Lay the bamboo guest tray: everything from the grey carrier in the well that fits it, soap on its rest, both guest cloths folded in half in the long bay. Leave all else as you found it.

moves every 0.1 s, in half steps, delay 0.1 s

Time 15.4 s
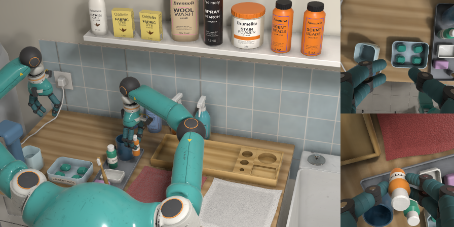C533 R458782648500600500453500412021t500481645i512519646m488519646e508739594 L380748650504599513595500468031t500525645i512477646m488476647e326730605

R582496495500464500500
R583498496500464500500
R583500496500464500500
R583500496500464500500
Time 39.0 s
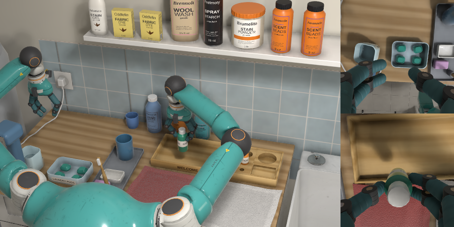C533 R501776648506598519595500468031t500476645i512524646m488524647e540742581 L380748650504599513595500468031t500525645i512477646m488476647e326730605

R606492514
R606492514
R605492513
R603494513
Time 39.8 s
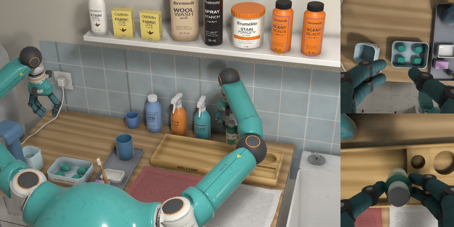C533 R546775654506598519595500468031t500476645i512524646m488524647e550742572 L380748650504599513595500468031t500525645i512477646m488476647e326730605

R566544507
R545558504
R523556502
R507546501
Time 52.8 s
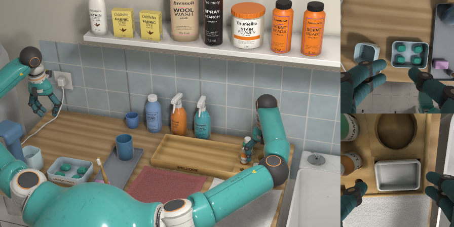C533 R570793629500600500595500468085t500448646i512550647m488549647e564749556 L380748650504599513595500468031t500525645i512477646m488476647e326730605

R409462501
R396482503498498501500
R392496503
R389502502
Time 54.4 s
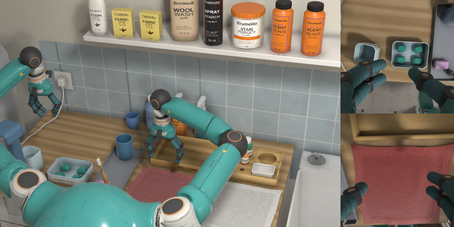C533 R479787630501600500595499470086t500448646i512551647m488550647e536745585 L380748650504599513595500468031t500525645i512477646m488476647e326730605

R388508500
R389508497
R390508495500498500500
R391510492
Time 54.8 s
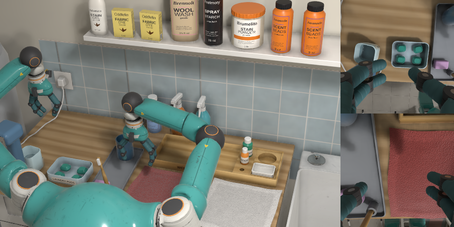C533 R455788630500600500596500471086t500448646i512551647m488550647e518745593 L380748650504599513595500468031t500525645i512477646m488476647e326730605

R392514489
R395520483
R408524477
R441528471501498502500
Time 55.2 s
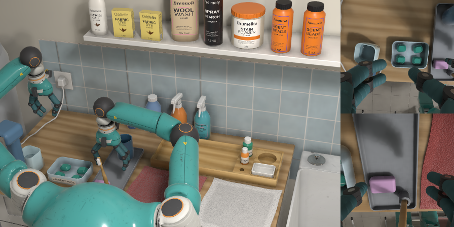C533 R432791628501600500596499472086t500448646i512551647m488550647e498745597 L380748650504599513595500468031t500525645i512477646m488476647e326730605

R477526471
R497516481
hold
hold
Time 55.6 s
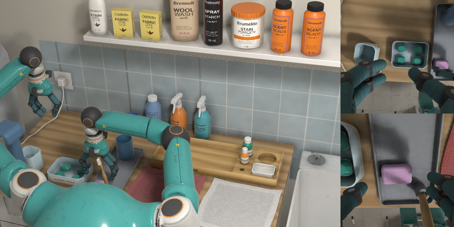C533 R424796622500600500596500473086t500448646i512551647m488550647e493747597 L380748650504599513595500468031t500525645i512477646m488476647e326730605

hold
R500510500t500507500i500496500m500496500
R500524500
R500536500
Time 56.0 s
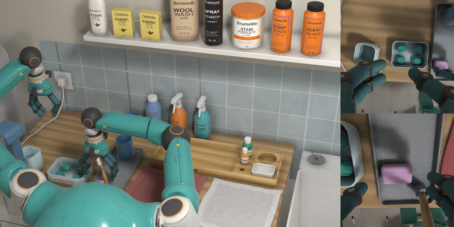C533 R424797622500600500596500472083t500449646i512550647m488550647e494748597 L380748650504599513595500468031t500525645i512477646m488476647e326730605

R500540500i500496500m500496500
R499534498
R499524498
R500514500
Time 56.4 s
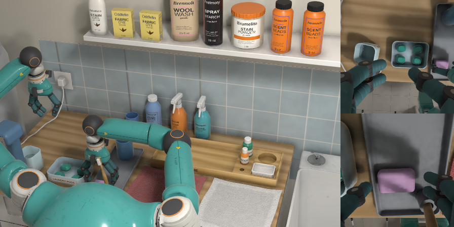C533 R424805622500600500596500472074t500454646i512545647m488545647e494752598 L380748650504599513595500468031t500525645i512477646m488476647e326730605

Rt500504500i500496500m500496500
Rt500499500i500499500m500499500
Rt500503500i500496500m500497500
Rt500504500i500496500m500496500
Ri500495500m500495500
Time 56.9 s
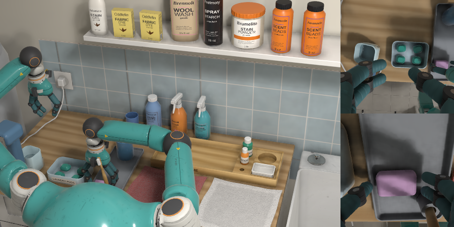C533 R424807622500600500596500473070t500455646i512542647m488542647e494753598 L380748650504599513595500468031t500525645i512477646m488476647e326730605

Rt500505500i500495500m500495500
Rt500505500i500495500m500495500
Rt500505500
Rt500503499m500498499
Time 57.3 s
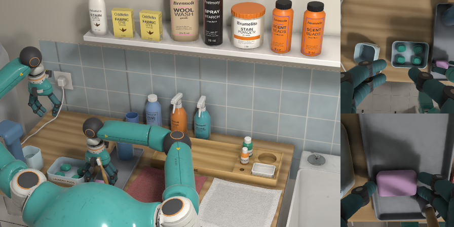C533 R424807622500600500596500473058t500462646i512537647m488537647e494753598 L380748650504599513595500468031t500525645i512477646m488476647e326730605

Rt500506499i500495499m500495499
hold
R500496500t500507499i500493499m500494499
R500480500i500494499
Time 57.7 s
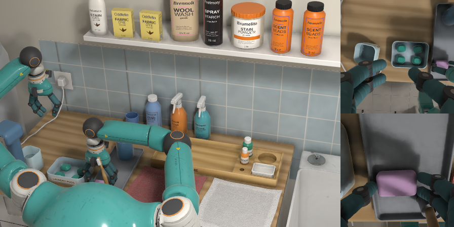C533 R424807623500600500596500473056t500462645i512536647m488536647e494753598 L380748650504599513595500468031t500525645i512477646m488476647e326730605

R503464505
R517458530
R537458555
R561466568500502500500
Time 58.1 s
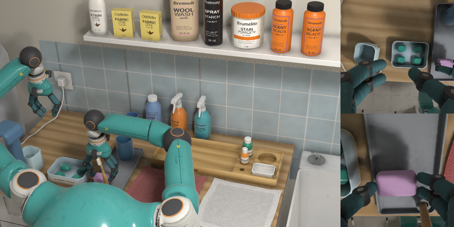C533 R426799627500600500596500473056t500462645i512535647m488535646e494750597 L380748650504599513595500468031t500525645i512477646m488476647e326730605

R579476564
R590480551
R599480538
R603480527
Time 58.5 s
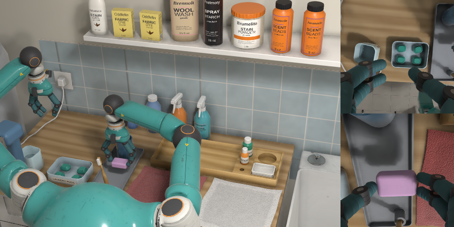C533 R444794639500600500596500472056t500462645i512535647m488535646e502747597 L380748650504599513595500468031t500525645i512477646m488476647e326730605

R605480517500502500500
R606478510
R605480504
R605480499
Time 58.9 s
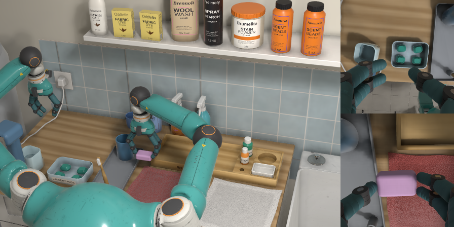C533 R466789642500600500596501471056t500462645i512535647m488535646e518745593 L380748650504599513595500468031t500525645i512477646m488476647e326730605

R606480496499502498500
R606480492
R606482489
R606482488
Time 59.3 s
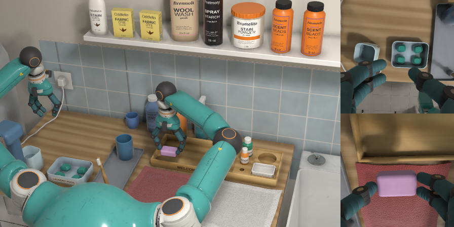C533 R489785641500600500595500470056t500462645i512535647m488535646e534744586 L380748650504599513595500468031t500525645i512477646m488476647e326730605

R605480486e557482454
R605480486e553472449
R605480486500502500500e547480452
R605482486e542488454
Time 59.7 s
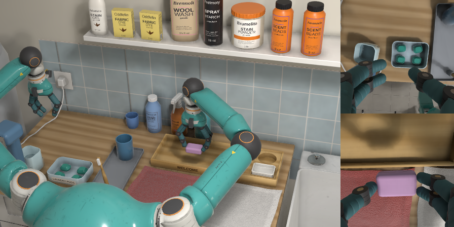C533 R512781638500600500595500470056t500462645i512535647m488535646e546741576 L380748650504599513595500468031t500525645i512477646m488476647e326730605

R606484485
R606480485
R605482486499502498500
R602486485
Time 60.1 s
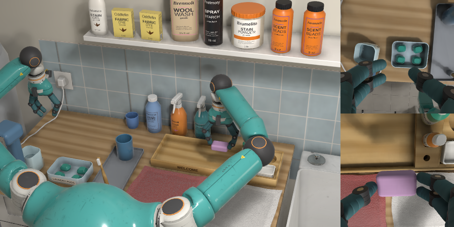C533 R535777634500600500595500469056t500462645i512535647m488535646e555739566 L380748650504599513595500468031t500525645i512477646m488476647e326730605

R600494486
R598502487
R594514487
R583530488
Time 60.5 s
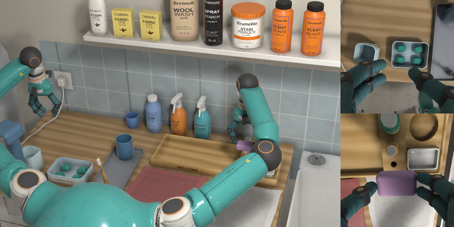C533 R557776631500600500595500468056t500462645i512535647m488535646e559739560 L380748650504599513595500468031t500525645i512477646m488476647e326730605

R568544488
R550558493
R533566495
R516560496500502500500
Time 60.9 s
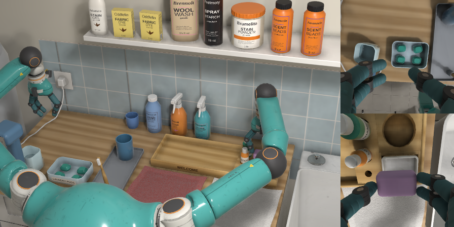C533 R570787629500600500595500468056t500462645i512535647m488535646e562743557 L380748650504599513595500468031t500525645i512477646m488476647e326730605

R504546498
R498524501
hold
hold
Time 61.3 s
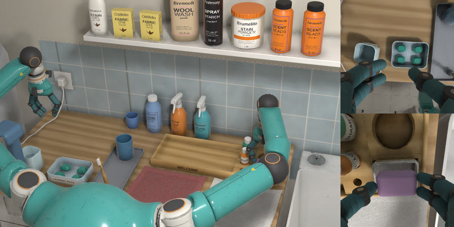C533 R572795629500600500595500468056t500462645i512535647m488535646e564747556 L380748650504599513595500468031t500525645i512477646m488476647e326730605

hold
R499508503
R499518503
R500522500
R500520500
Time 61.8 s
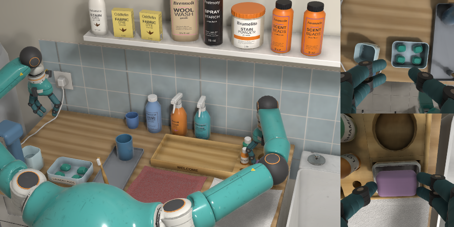C533 R571797629500600500595500468056t500462645i512535647m488535646e564748556 L380748650504599513595500468031t500525645i512477646m488476647e326730605

R500512500
hold
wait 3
R502500499
hold
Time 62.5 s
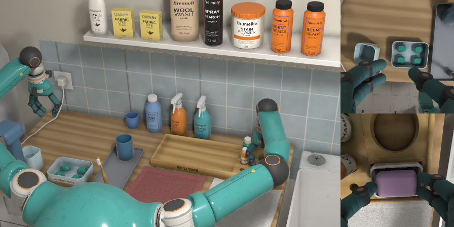C533 R571799629500600500595500468056t500462645i512535647m488535646e564749556 L380748650504599513595500468031t500525645i512477646m488476647e326730605

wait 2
R500498500t500504500i500497500m500498500
Rt500501500i500499500m500499500
R500496500t500498500i500502500m500502500
R500494500t500497500i500503500m500503500
R500480500t500496500i500504500m500504500
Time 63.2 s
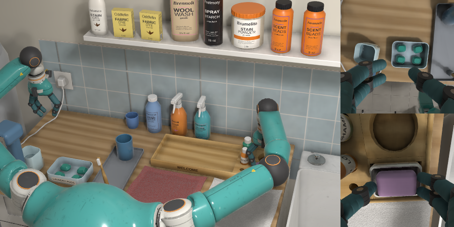C533 R571799629500600500595500468058t500461646i512536647m488536647e564749555 L380748650504599513595500468031t500525645i512477646m488476647e326730605

R496462500t500493500i500508500m500508500
R470452495502498499500t500490500i500512500m500512500
R439452490504498498500
R413462492506498499500e504476482
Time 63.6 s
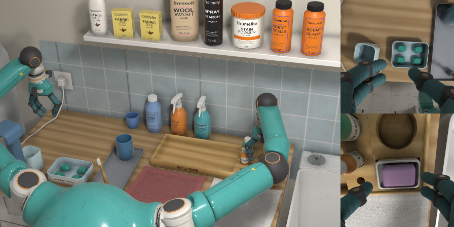C533 R569792629500600500595500468073t500454646i512544647m488544647e564746555 L380748650504599513595500468031t500525645i512477646m488476647e326730605

R402474500506498499500
R395480510506498499500
R394486517506498499500
R395486523506498499500
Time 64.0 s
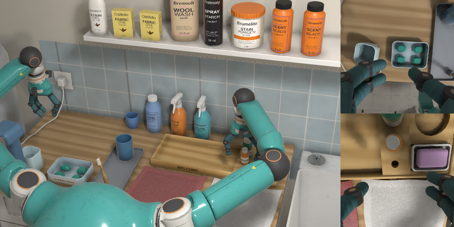C533 R549786629502600505595500469083t500449646i512550647m488550647e563743554 L380748650504599513595500468031t500525645i512477646m488476647e326729605

R395488528506498499500
R396490529506498499500
R397492531506498499500
R399492535506498499500e454490552
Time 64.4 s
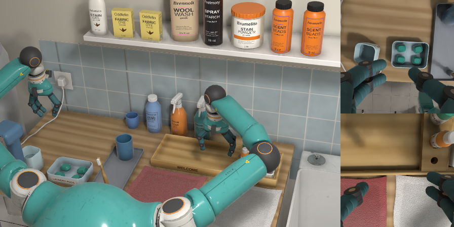C533 R526783634503599510596500471083t500449646i512550647m488550647e557742564 L380748650504599513595500468031t500525645i512477646m488476647e326729605

R400492537508498498500e448488553
R400494537508498498500e444492553
R401494538509498500500e437492554
R401498538506498499500
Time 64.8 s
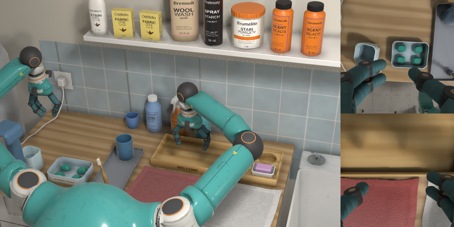C533 R504781642504599515596500472083t500449646i512550647m488550647e546740575 L380748650504599513595500468031t500525645i512477646m488476647e326729605

R402496540506498499500
R402494540508498498500
R402496540508498498500
R402494540508498498500
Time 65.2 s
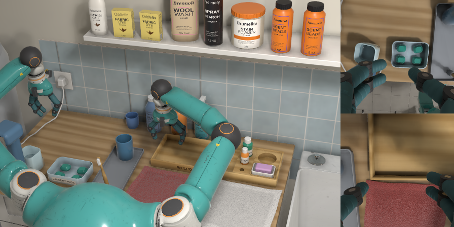C533 R483781651505598520596500473083t500449646i512550647m488550647e530739586 L380748650504599513595500468031t500525645i512477646m488476647e326730605

R402496540508498498500
R402496540508498498500
R402496540508498498500
R405500538508498498500
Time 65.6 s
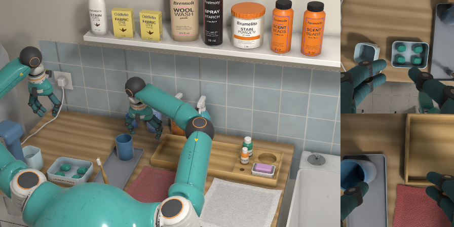C533 R462779660506597525597500475083t500449646i512550647m488550647e510737594 L380748650504599513595500468031t500525645i512477646m488476647e326730605

R413508537508498498500
R441522525
R469528513
R491522504
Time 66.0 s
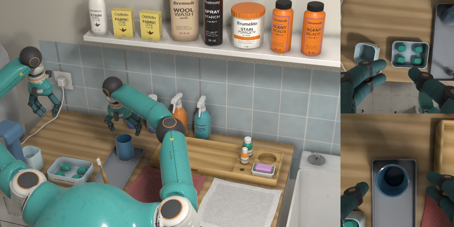C533 R444781668507595529597500476083t500449646i512550647m488550647e489738596 L380748650504599513595500468031t500525645i512477646m488476647e326730605

R498508501
hold
hold
R499514498
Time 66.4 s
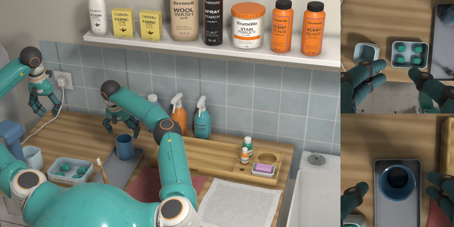C533 R442784668507595530597500476083t500449646i512550647m488550647e487740596 L380748650504599513595500468031t500525645i512477646m488476647e326730605

R499530498
R502546499
R502552499
R500544500
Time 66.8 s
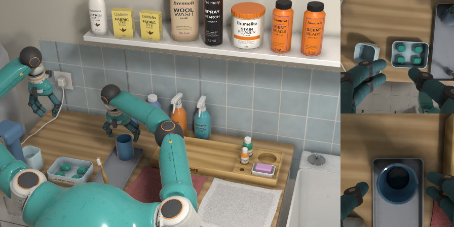C533 R442790668507595530597500476083t500449646i512550647m488550647e489743596 L380748650504599513595500468031t500525645i512477646m488476647e326730605

R499530498
R499516498
hold
hold
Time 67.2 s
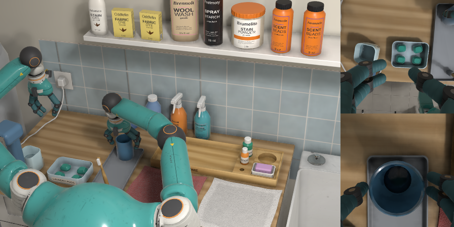C533 R442797668507595530597500476083t500449646i512550647m488550647e490747597 L380748650504599513595500468031t500525645i512477646m488476647e326730605

hold
Rt500510500i500492500m500492500
Rt500513500i500489500m500488500
Ri500489500m500488500
Ri500495500m500495500
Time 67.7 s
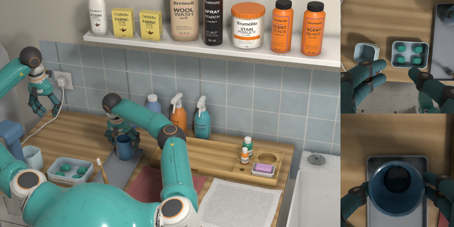C533 R442797668507595530597500476066t500459646i512542647m488541647e490747597 L380748650504599513595500468031t500525645i512477646m488476647e326730605

Rt500497500i500495500m500496500
Rt500502500i500498500m500498500
Rt500508499i500494499m500494499
Rt500514498i500491499m500491499
R500490500
R500470500t500514497i500488498m500489498
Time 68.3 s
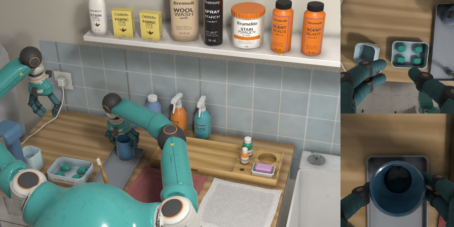C533 R442797668507595530597500476058t500462646i512538647m488537646e490747597 L380748650504599513595500468031t500525645i512477646m488476647e326730605

R510448497502498499500t500512498i500489499m500490499
R530430492t500511499i500490499
R553430485500496500500t500509499i500492499m500492499
R573442477498492501500t500509499
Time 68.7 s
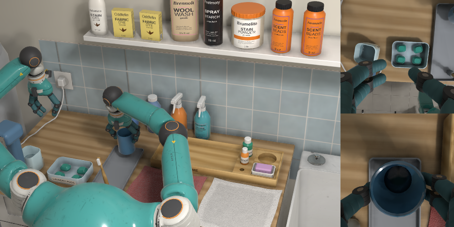C533 R445787667507595530597500477057t500462646i512537647m488536647e493741596 L380748650504599513595500468031t500525645i512477646m488476647e326730605

R590460471498490501500t500509499i500493499m500494499
R600472468498490501500t500508499
R601478465498492501500
R601482465500492500500
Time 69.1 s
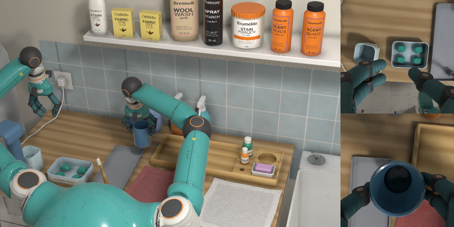C533 R463778661505595530599500483058t500461646i512537647m488536647e513736592 L380748650504599513595500468031t500525645i512477646m488476647e326730605

R602480467499490498500
R602482467497490499500
R602482467498490501500
R604480466500490500500
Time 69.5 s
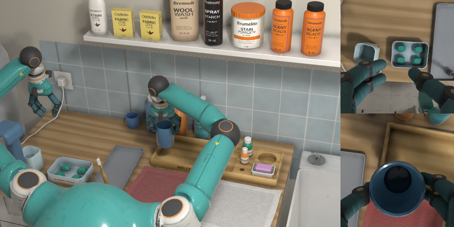C533 R485774653503595530600500490058t500461646i512537647m488536647e534736583 L380748650504599513595500468031t500525645i512477646m488476647e326730605

R604480466500490500500
R602482467500490500500
R603484469497490499500
R605484472497492499500
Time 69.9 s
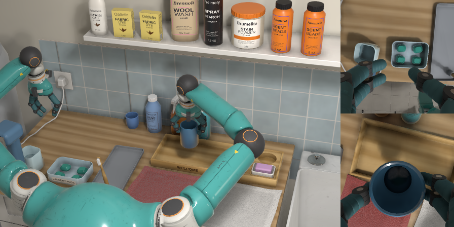C533 R508770646500595531600500498058t500461646i512537647m488536647e550737571 L380748650504599513595500468031t500525645i512477646m488476647e326730605

R606486474500492500500
R606486476500490500500e538500443
R607488478500490500500e532498448
R607490482500490500500e525500456
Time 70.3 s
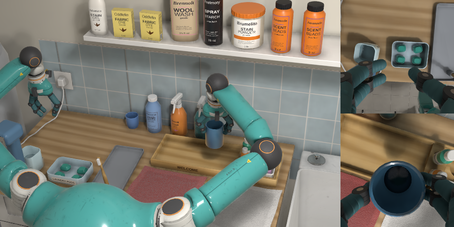C533 R531767640498595530600500505058t500461646i512537647m488536647e560737558 L380748650504599513595500468031t500525645i512477646m488476647e326730605

R608494488500490500500e518502469
R608500497499490498500e511508481
R606504507501492497500e504506498
R604512520502492499500e495506516
